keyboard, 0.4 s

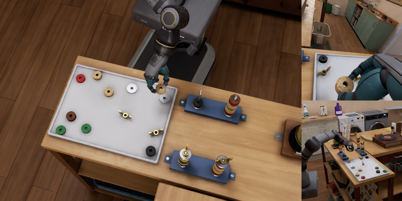R 7 977 475, 20 93 -30, -82 -1 -57, 16, tips 12 20 104, 13 59 105, 5 37 58. Base. Camera 1107, -2 92 40, 100 2 0

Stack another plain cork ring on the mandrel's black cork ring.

> d81 r11 s6 q13 x15 thumb 0 1 0 middle 0 0 -1
